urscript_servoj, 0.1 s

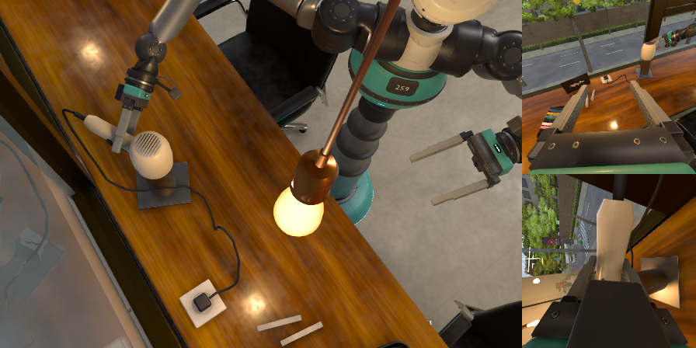R joints 80 119 -98 98 138 -17 34, 330 -600 198, 87 -13 -48, -49 -4 -87, 48. L joints 52 66 -28 144 -92 48 12, 340 33 364, 46 -83 -33, -88 -47 -4, 80. Torso joints 329. Camera 707 -258 1084, -39 -2 -92, -19 98 6
servoj([1.3941, 2.0765, -1.7130, 1.7059, 2.4003, -0.2919, 0.5868]) # right
rq_move(103) # right
servoj([0.9076, 1.1460, -0.4894, 2.5053, -1.6086, 0.8348, 0.2077]) # left
rq_move(0) # left
set_torso([0.329])

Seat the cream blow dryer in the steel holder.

servoj([1.3802, 2.0732, -1.7080, 1.7106, 2.3924, -0.2808, 0.5931]) # right
rq_move(1) # right
servoj([0.9070, 1.1460, -0.4894, 2.5045, -1.6082, 0.8345, 0.2067]) # left
